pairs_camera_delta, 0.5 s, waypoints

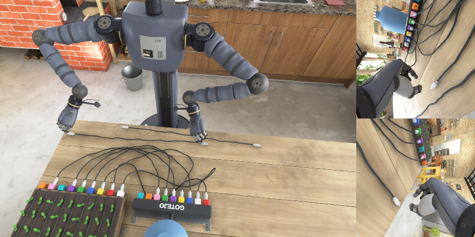R -589 50 1110, -59 50 63, 2 79 -61, 9, tips 15 30 125, 15 64 125, 7 44 74, -10 40 66, -21 39 59. L 124 103 1077, 54 62 57, 24 -76 61, 10, tips 15 -29 124, 15 -65 125, 6 -43 74, -10 -41 66, -21 -39 60. Base. Camera 990, 1 -61 -79

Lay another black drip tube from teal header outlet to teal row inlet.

R: position x=-2 y=+15 z=+35 rotation rx=-1.3 ry=+4.6 rz=+4.8 grip=+1 thumb thumb_x=+1 thumb_y=-1 thumb_z=+0 index index_x=+0 index_y=+0 index_z=+0 middle middle_x=+0 middle_y=-1 middle_z=+0 ring ring_x=+0 ring_y=+0 ring_z=+0 little little_x=+0 little_y=+0 little_z=+0 | L: position x=+6 y=+11 z=+35 rotation rx=+0.1 ry=-2.3 rz=-3.6 grip=+1 thumb thumb_x=+0 thumb_y=+0 thumb_z=+0 index index_x=+0 index_y=+0 index_z=+0 middle middle_x=+0 middle_y=+0 middle_z=+0 ring ring_x=+0 ring_y=+0 ring_z=+0 little little_x=+0 little_y=+0 little_z=+0 | base forward=+0 left=+0 turn_left=+0.0
